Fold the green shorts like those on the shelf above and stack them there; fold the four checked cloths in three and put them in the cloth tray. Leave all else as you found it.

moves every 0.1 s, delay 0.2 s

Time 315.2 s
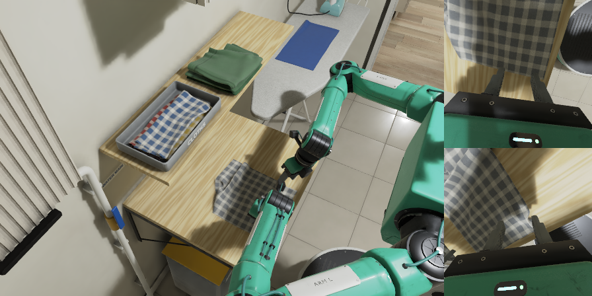C550 R554758432470596502584525548051e614708514 L529758389490597524585521451050e509670294

R494499504493516496500 L495499504498500498500e498495509
R494499504494516496500 L494500504498500497500
R494500504495516496500 L494500504498500497500
R494501504496516495500 L494501504498500497500
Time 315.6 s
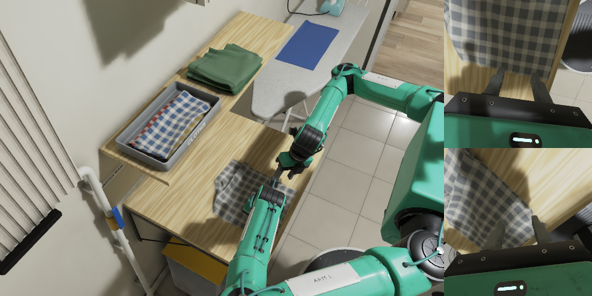C550 R550757434476597497595524521051e615711513 L525758391495598521585516450050e508668296

R494502505496516495500 L493501504498500497500
R493502506495516495500 L493502504498500497500
R494502506495517496500 L493502504498500498500
R495503505496517496500 L494503504498500498500
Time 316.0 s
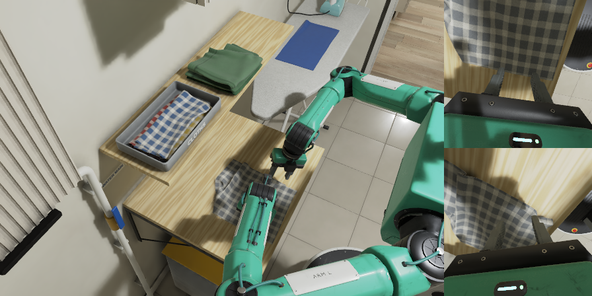C550 R547758436482598496598518497051e615713512 L522758393499598518586510450050e507668299

R495504504496516495500 L495503504498500497500
R495504504495516495500 L495504503498500497500
R496505504495516495500 L496505502498500497500
R498505502495516495500 L498506502498500498500
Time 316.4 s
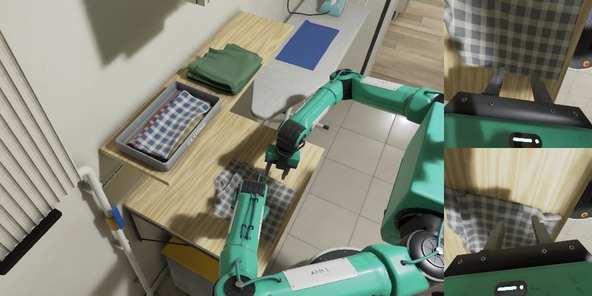C550 R545760438488599493596510475051e614716511 L519760394503599516586506449050e506669302

R499507501496515496500 L499506501498500498500
R499511500497511497500 L500510501498500498500
R500515500498506499500 L501515501
R501515499 L502515501e498507510
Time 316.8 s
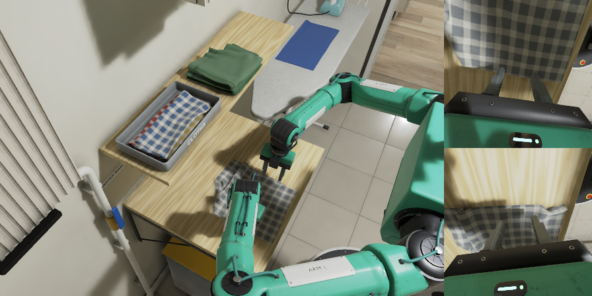C550 R543763439492599489589502454051e615719509 L518763395506599512586501449050e506671304

R501511500500501500500 L502511501e498503506
R500505500 L501505501
hold
R502501499
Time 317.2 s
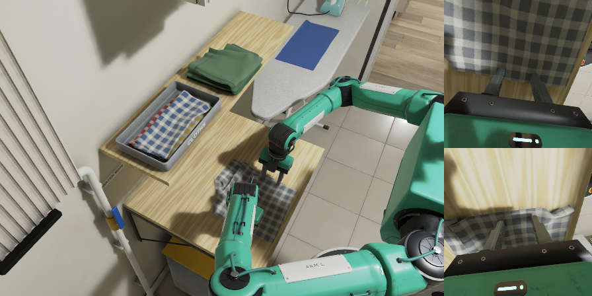C550 R543768439493599488587500450051e616720508 L518769396507599512586500449050e505673306

hold
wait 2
L502499499
R500501500 L503501499
R500502500 L503502499
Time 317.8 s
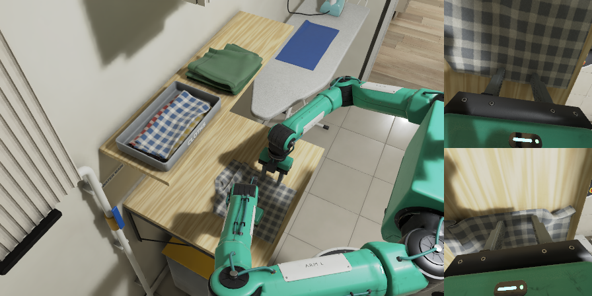C550 R543769439493599488587500450051e616721508 L518769396507599512586500449050e505673306

R500503500 L502502500
R501503500 L501502500
R501503500
R501502500 L501501500
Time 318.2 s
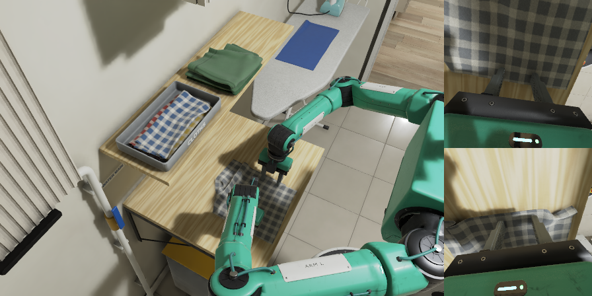C550 R543770439493599488587500450051e616721508 L518770395507599512586500449050e505674306

R501503500 L502502501
hold
R501502500 L501502500
hold
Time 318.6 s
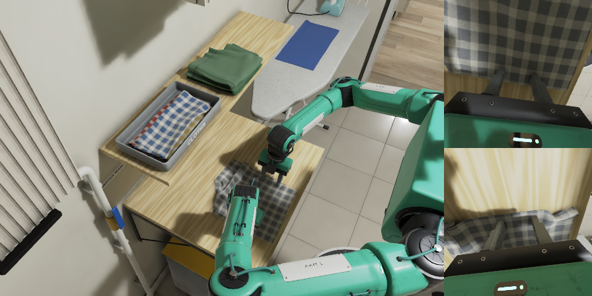C550 R543771439493599488587500450051e616721508 L519771396507599512586500449050e505674307

L501502500
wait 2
R501502500500500500490 L501502500500500500490
R501502500500500500490 L501502500500500500490
R500502500500500501490 L501502500500500500490
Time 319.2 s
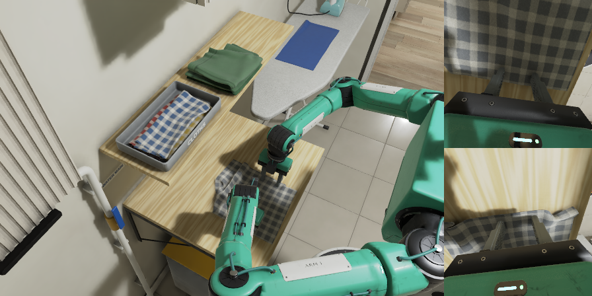C550 R543771439493599488587500450041e616721508 L519771396507599512586500449040e505674307

R500502500500500501490 L501502500500500500490
R501502500500500500490 L501502500500500500490
R501503500500500500490 L501502500500500500490
R501502500500500500490 L501502500500500500490
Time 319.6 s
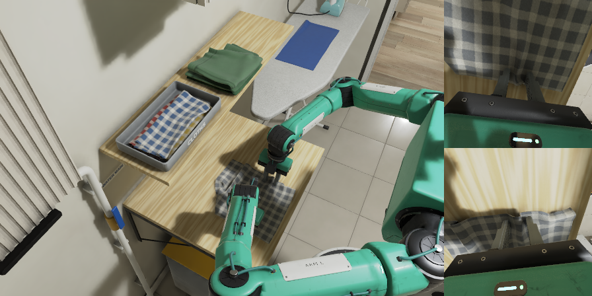C550 R543771438493599488587500450028e616721508 L519771396507599511586500449023e505674307

R501502500500500500490 L501502499500499500490
R500502500500500501491 L501502499500499500493
R500503500500500501494 L501502499500500500494
R501502500500500500494
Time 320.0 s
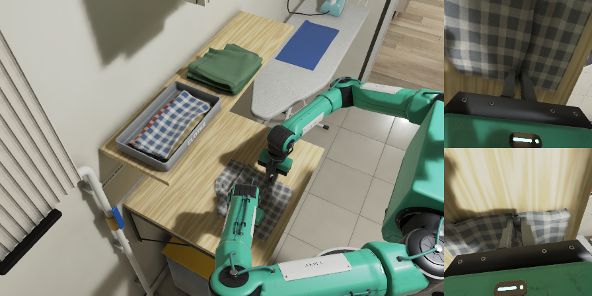C550 R543771438493599488587500451011e616721508 L519771396507599512587500450004e505674307

R501502501501500500495
R501503500501500500495
R501503500500501500495
R501502500
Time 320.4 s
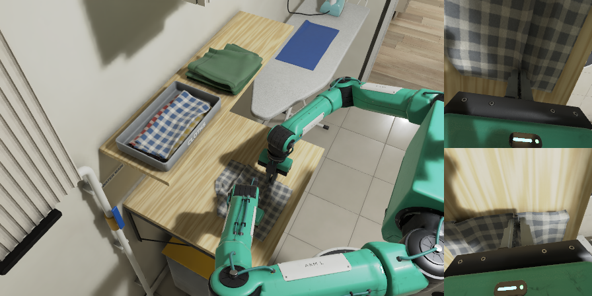C550 R543771438493599489587501451008e616721508 L519771396507599512586500450003e505674307

L501503500
hold
L501502499
R501503500
hold
R501502500
hold
hold
R501503500
hold
R501502500
L501503500
hold
R501503500 L501502499
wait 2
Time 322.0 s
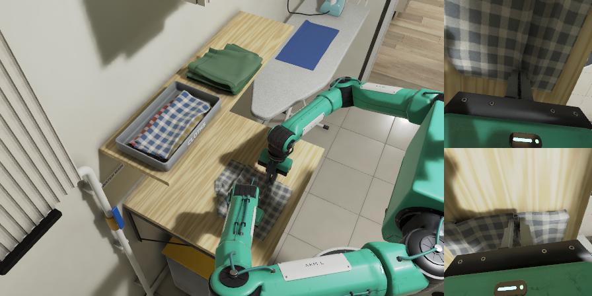C550 R543771438493599488587500450008e616721508 L519771396507599512586500450003e505674307

R501502500
hold
hold
R501503500
hold
R501502500
L501503500
hold
R501503500 L501502499
hold
hold
hold
R501502500
hold
L501503500
hold
R501503500 L501502499
hold
hold
hold
R501502500
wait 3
L501503500
hold
hold
R501499501 L501499500501500500500
R500494501 L501494500501500501500
R500487501501500501500 L500487500
R500481500501500502500 L499480500501500502500
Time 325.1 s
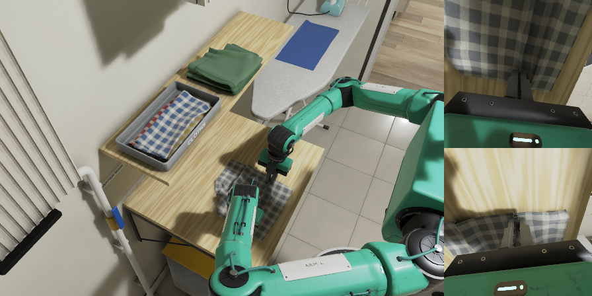C550 R542770439493599488587500450008e616721508 L518770396506599512586501450003e505674306

R500476501501500502500 L499475501502500502500
R499472501501500502500 L498472501502500502500
R498470502501500503500 L497470501501500503500e502484494
R498470502502500503500 L497470502502500504500e503482496
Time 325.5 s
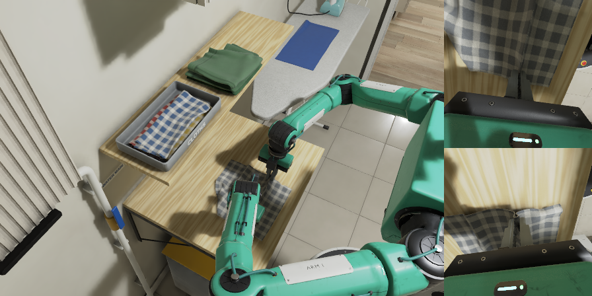C550 R542762439490599490587503450008e614717509 L518762396504599514586503450003e506670303

R497470502503500505500 L496470502503500505500e504485493
R497470501504500506500 L496470501504500506500e505487490
R495469501504500507500 L495469501504500507500e504488490
R495470501504500508500 L495470501504500508500e504489491
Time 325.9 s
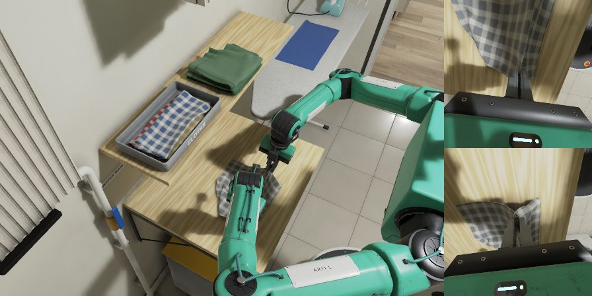C550 R540750440484598493586510450008e612711511 L516750397498598518586511450003e508663299

R494470501505500508500 L494470501504499508500e504490491
R494470501505500508500 L494470501504500508500e505489491
R494470501504500508500 L495470501504500508500e505489491
R495470501504500507500 L495469500504500508500e506489491
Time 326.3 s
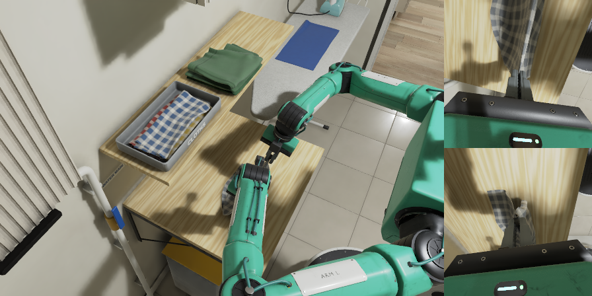C550 R538737440473596500584523451008e609704511 L513737397487596524584523451003e510658295

R495469500504500507500 L495469500504500508500e506489490
R495469499505500508500 L495469500504500508500
R495469500505500508500 L495469500505500508500
R496469500504500508500 L495469499505500508500
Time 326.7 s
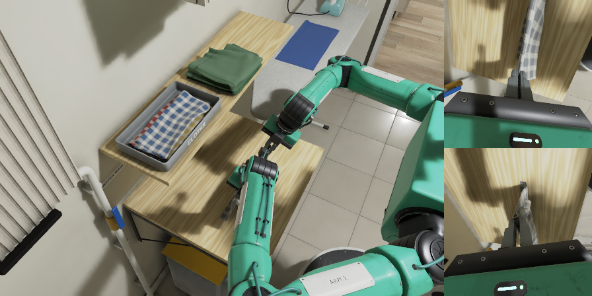C550 R535724441463593505581535453008e606697511 L510724397476593530581536453003e513653290

R496469499504500508500 L496470499504500508500
R496470499505500508500 L496470499504500508500
R496474499504500507500 L497473499504500507500e506492493
R497478499503500506500 L497477499503500506500
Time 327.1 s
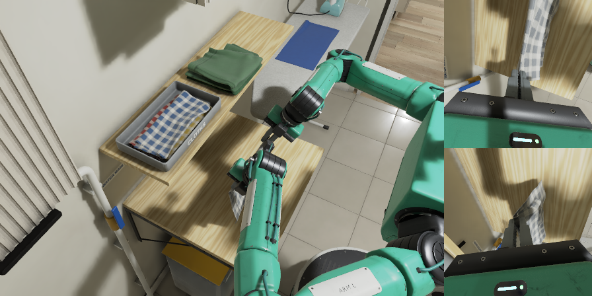C550 R532711440452587511576547456008e604690511 L508712397466587536576548456003e515651286

R499483499502500505500 L498483500502500504500
R500488500502500503500 L499488500502500503500
R500493500 L500493500
hold
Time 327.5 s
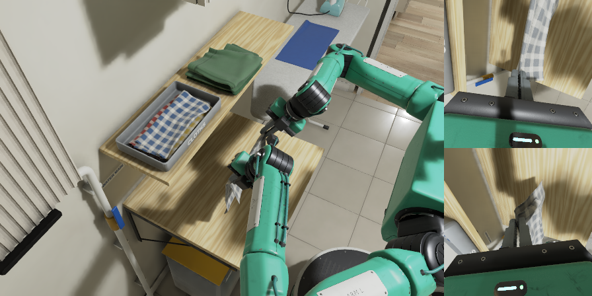C550 R531703440445582515572555458003e602686510 L506703397460582540572555458003e517649283

hold
R502499501500500500490
hold
L502499500
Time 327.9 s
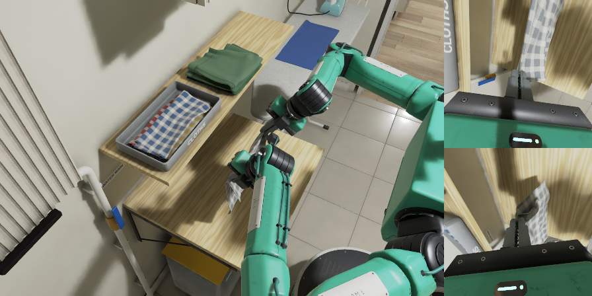C550 R531702440445582516572556459003e602685510 L506702397459582540572556458003e517649283

hold
L502499500
L502499501
hold
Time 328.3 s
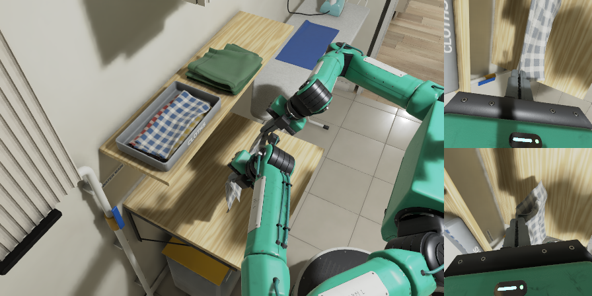C550 R531702440446582516572556459003e602685510 L506702397459582540572556458003e517649283

hold
hold
hold
hold
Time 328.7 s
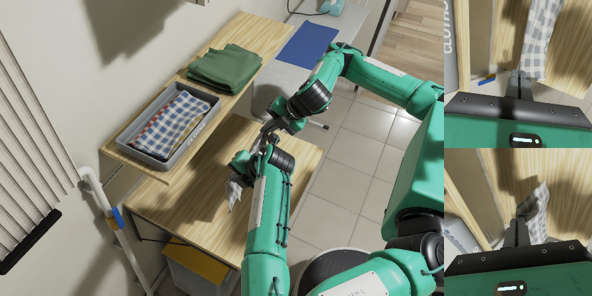C550 R531702440446582516572556459003e602685510 L506702397459582540572556458003e517649283

hold
hold
hold
hold
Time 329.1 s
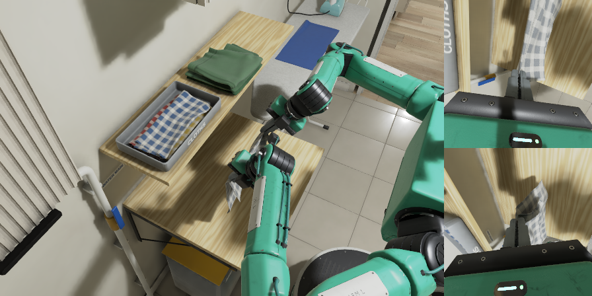C550 R531702440446582516572556459003e602685510 L506702397459582540572556458003e517649283

hold
hold
hold
hold
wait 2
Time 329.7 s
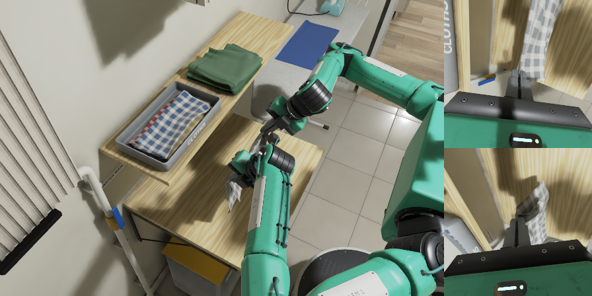C550 R531702440446582516572556459003e602685510 L506702397459582540572556458003e517649283

hold
R501495500500500502500 L501494499501500501500
R500490499501500503500 L500489499501500503500
R499483498502500504500 L500483498502500504500
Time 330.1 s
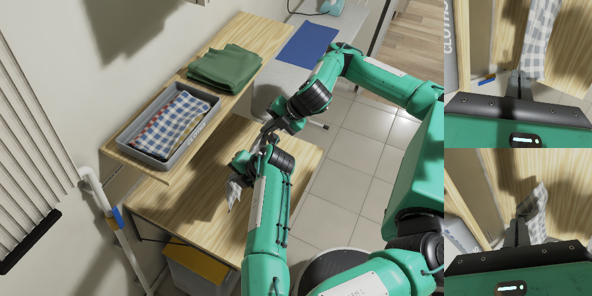C550 R530701440444582516571557459003e602685510 L506701397458581541571557459003e517649283

R499478497503500505500 L499479497503500505500
R497473497504500507500e496479497 L497473497504500507500
R496469496505500509500e498468498 L495468497504499508500
R495466497505500509500e499467498 L494466497504499509500
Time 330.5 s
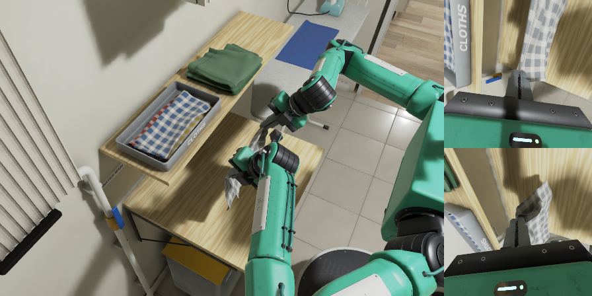C550 R529691439438576520566564462003e600679509 L504691395452576544566565462003e519647280

R494466498505500509500 L494466497505500509500
R493466498504500509500 L493465498505500509500e507495492
R493466498504500509500 L492465498505500509500e506494493
R493466499505500509500 L492466498504500508500e505495494
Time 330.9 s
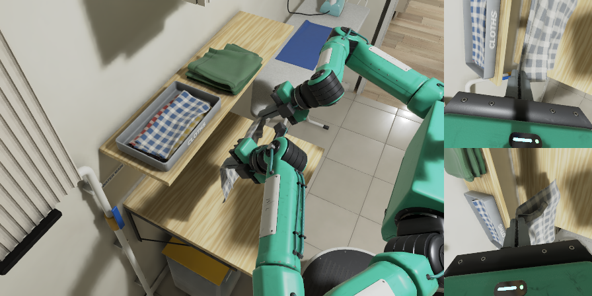C550 R526677437429566525557575466003e599667507 L501677394443566549557575467003e523645276

R493466499505500508500 L492467498504500507500e505497495
R492467498504500507500 L492467498504500507500e504498497
R491466498503500506500 L492467498504500507500e504497497
R491467499503500506500 L491467498503500506500
